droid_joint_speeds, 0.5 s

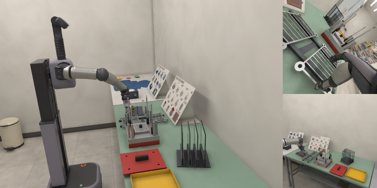R joints 88 21 52 78 -106 -88 152, 513 -176 832, 0 -9 -100, 2 -100 9, 73, tips 13 -4 104, 20 82 105, 5 82 105, -8 34 55. Torso joints 828. Base. Camera 362 -1840 1503, 14 95 -29, 98 -17 -6

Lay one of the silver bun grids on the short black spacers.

[0.00, 0.00, 0.00, -0.01, 0.01, 0.00, 0.00, 0.09, 0.000, 0.000, 0.000, 0.000, 0.000, 0.000, 0.000, 0.000, 0.000, 0.000, 0.000, 0.000, 0.000, 0.000, 0.000, 0.000]
